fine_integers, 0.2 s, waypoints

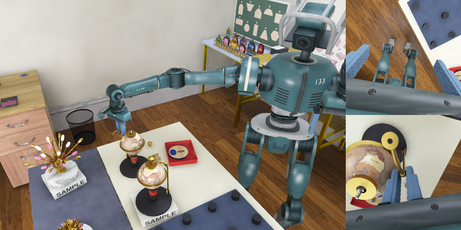R 302 -741 975, -4 1 -100, -35 -94 0, 11. L 479 44 1256, 0 0 -100, 0 -100 0, 110. Base. Camera 1189 -229 1723, -80 -24 -55, -28 96 -1
30196,-74129,97454,-30842,5527,658,1075,47860,4373,125628,31415,-1,5,11000,0,0,0

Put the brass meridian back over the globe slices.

29942,-73893,97774,-31214,3084,447,769,47865,4371,125626,31415,-1,8,11000,-3,1,-2
